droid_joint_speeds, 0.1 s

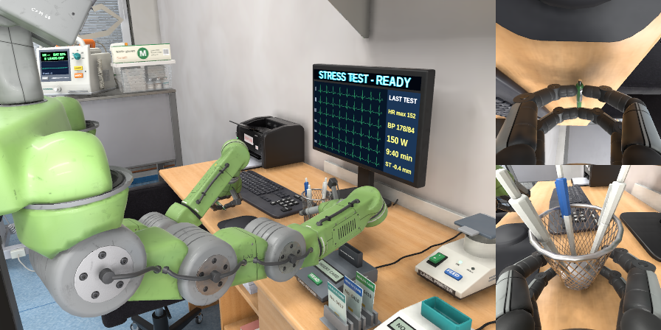R joints -16 64 -1 31 85 -88 39, 704 193 45, 8 88 -47, 100 -8 0, 72, tips 18 -45 147, 18 43 146, -18 41 147, -18 -43 147. L joints 17 5 58 63 20 -143 22, 511 472 26, 0 57 -82, -100 0 0, 5, tips 18 11 130, 18 -9 130, -18 -6 130, -18 6 130. Torso joints 500. Camera 87 -686 544, 40 87 -30, 90 -43 -5

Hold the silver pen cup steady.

[0.00, 0.00, 0.00, 0.00, 0.00, 0.00, 0.00, 0.55, 0.000, 0.000, 0.000, 0.000, 0.000, 0.000, 0.000, 0.000, 0.000, 0.000, 0.000, 0.000, 0.05, -0.01, 0.21, -0.07, 0.27, -0.15, 0.31, 1.00, 0.000, 0.000, 0.000, 0.000, 0.000, 0.000, 0.000, 0.000, 0.000, 0.000, 0.000, 0.000, 0.000]
